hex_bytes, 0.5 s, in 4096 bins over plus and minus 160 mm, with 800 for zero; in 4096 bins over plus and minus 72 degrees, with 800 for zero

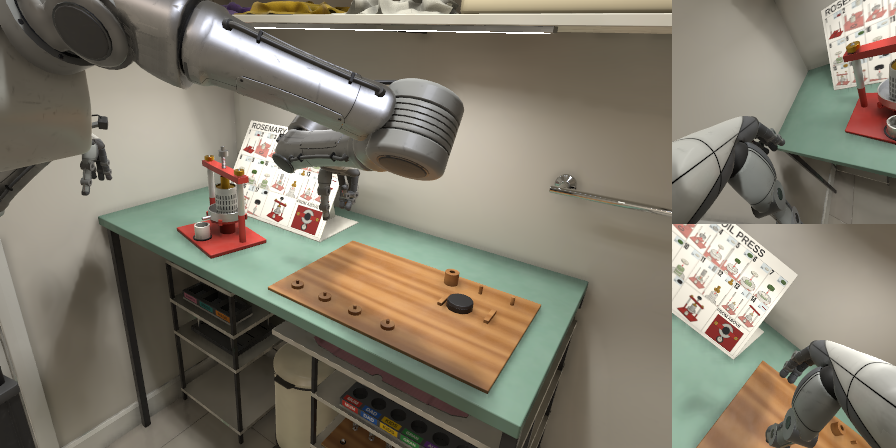R 10 360 958, -1 100 0, 56 1 83, 68, tips 12 9 134, 25 93 136, 7 93 135, -11 43 71. L -569 338 1029, 0 100 0, 17 0 -99, 104, tips 9 10 133, 25 -112 135, 6 -113 135, -11 -113 131. Base. Camera 1370, 1 38 92, 100 -3 0

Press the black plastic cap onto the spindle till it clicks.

2878469C87FA803872574800800800800800800800800800800800800800800800800800800000800800800800800800800800800800800800800800800
